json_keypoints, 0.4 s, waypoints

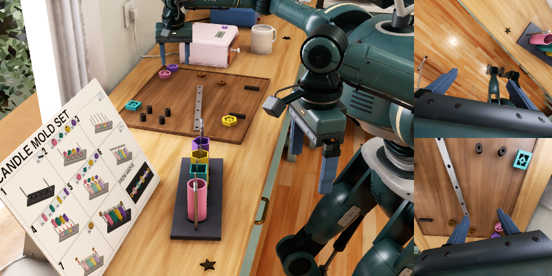R 445 -522 133, -3 -12 -99, 98 -22 -1, 62. L 381 336 284, 0 0 -100, 0 -100 0, 110. Base. Camera 733 1017 786, -21 -83 -51, -97 24 0
{"right": {"points": [449.4, -507.5, 251.8, 405.5, -512.5, 132.9, 485.4, -530.5, 132.4]}, "left": {"points": [380.5, 336.1, 404.0, 380.6, 271.0, 284.1, 380.5, 401.0, 283.9]}, "base": [0.0, 0.0, 0.000]}

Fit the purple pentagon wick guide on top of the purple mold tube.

{"right": {"points": [431.4, -648.5, 234.7, 386.9, -658.1, 116.1, 468.6, -675.4, 116.2]}, "left": {"points": [380.5, 336.0, 404.0, 380.6, 270.9, 284.0, 380.4, 400.9, 283.9]}}
